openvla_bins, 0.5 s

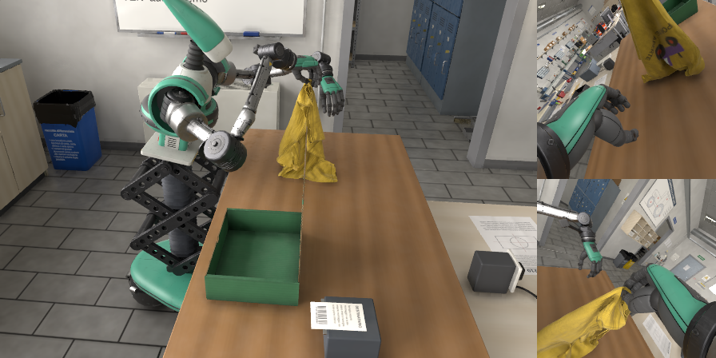R 134 -318 1472, 31 66 68, 71 -64 30, 0, tips 19 52 119, 20 64 126, 4 54 123, -13 53 121, -27 54 109. L 237 -270 1762, 5 94 35, -26 -33 91, 46, tips 15 -16 125, 21 -77 125, 4 -77 125, -13 -78 122, -28 -79 110. Base. Camera 1597, 1 -87 -49

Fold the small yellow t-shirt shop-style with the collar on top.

126 129 139 126 122 127 0 128 128 128 128 128 128 128 128 128 128 128 128 128 128 128 134 127 127 128 128 128 121 128 128 128 128 128 128 128 128 128 128 128 128 128 128 128 128 128 128
